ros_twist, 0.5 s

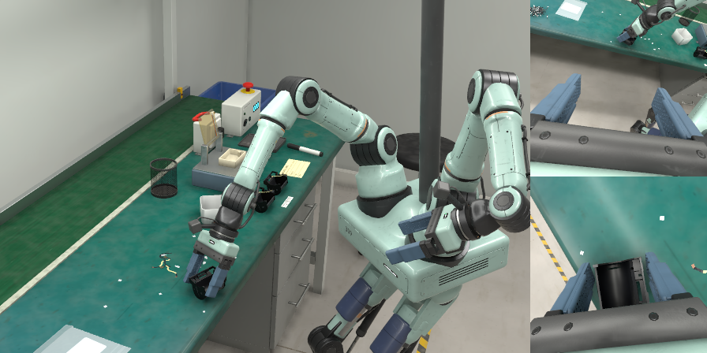R 509 2 790, 49 20 -85, 38 -93 0, 68. L 228 366 1060, 54 -64 -54, -73 -68 9, 94. Camera 985 1323 1774, -39 -81 -44, -91 41 4

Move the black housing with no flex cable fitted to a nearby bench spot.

right_twist: {linear: {x: 0.000, y: 0.000, z: 0.000}, angular: {x: 0.00, y: 0.00, z: 0.00}}
right_gripper: {position: 0.052}
left_twist: {linear: {x: 0.000, y: 0.000, z: 0.000}, angular: {x: 0.00, y: 0.00, z: 0.00}}
left_gripper: {position: 0.094}
